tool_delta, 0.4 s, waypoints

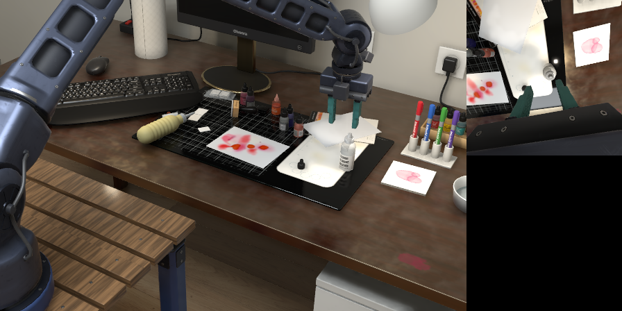R 268 766 1364, 5 100 3, 89 -3 -46, 46. Camera 1658, 0 54 84, 100 -1 0

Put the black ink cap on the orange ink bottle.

R460424531502497461500
